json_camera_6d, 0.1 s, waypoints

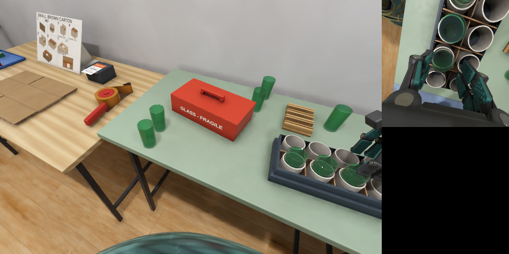R 420 79 426, 0 71 71, 39 -65 65, 56. Base. Camera 497, 0 -71 -70
{"arm": {"position": [0.420, 0.079, 0.426], "rotation": [-0.922, -0.277, 0.271, 0.387, -0.653, 0.651], "gripper": 0.056}, "base": [0.000, 0.000, 0.000]}

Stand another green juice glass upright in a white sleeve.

{"arm": {"position": [0.430, 0.044, 0.433], "rotation": [-0.919, -0.279, 0.277, 0.393, -0.647, 0.653], "gripper": 0.056}, "base": [0.000, 0.000, 0.000]}
